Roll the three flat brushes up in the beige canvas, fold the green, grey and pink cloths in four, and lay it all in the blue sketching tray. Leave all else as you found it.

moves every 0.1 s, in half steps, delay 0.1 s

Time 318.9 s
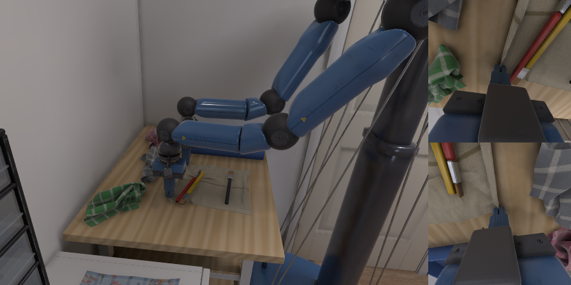C527 R483643493500600500401500512001e562579505 L474644440500600501599500489002e549571418

hold
L500504500
L501508502
L501506504
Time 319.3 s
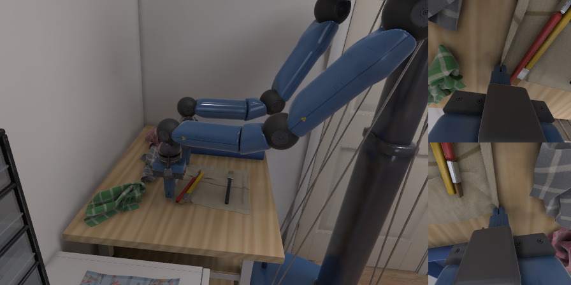C527 R483644493500600500401500512001e562579505 L474644440500600501599500489002e549571418

L501504504500500500510
L499504502500500500506
L499502502500500500509
L496502501
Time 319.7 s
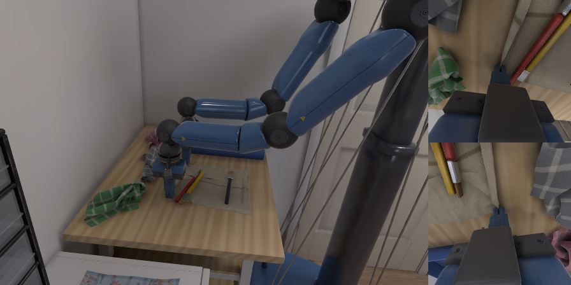C527 R483644493500600500401500512001e562579505 L474645441500600501599500489006e549570418

L496502501500500500504
L494502502
L492502502500500500506
L492502500
